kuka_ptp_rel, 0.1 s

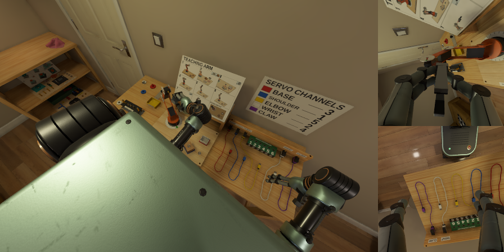R joints 5 0 107 0 -112 -90, 433 -238 221, 0 0 -100, 0 100 0, 126, tips 0 -75 146, 12 74 147, -12 74 147. L joints -4 -1 108 -65 -86 59, 436 440 311, 17 89 -42, -30 -36 -88, 16, tips 0 17 144, 12 -15 146, -12 -16 146. Torso joints 945. Base. Camera 104 45 879, 38 34 -86, 66 -75 0

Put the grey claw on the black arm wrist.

L: PTP_REL {A1 -0.44, A2 1.06, A3 0.13, A4 -0.73, A5 0.48, A6 3.19}
L: GRIP(0.9)
